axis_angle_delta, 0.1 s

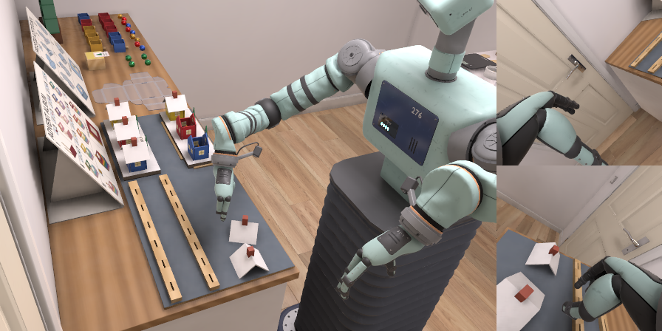R 483 -89 102, 0 0 -100, 50 86 0, 15, tips 13 20 104, 13 59 106, 5 36 62. L 405 316 285, 0 0 -100, -100 0 0, 81, tips 13 10 103, 18 -89 104, 3 -90 105. Base. Camera 813 634 849, -37 -70 -60, -91 41 8

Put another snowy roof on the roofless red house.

right position: -1.7 0.1 0.8; rotation: -0.32 0.95 -0.07 0.1; gripper: 1.5; thumb: 0.0 0.0 0.0; index: 0.0 0.0 0.0; middle: 0.0 0.1 0.0
left position: 0.0 0.0 0.0
base: 0.0 0.0 0.0
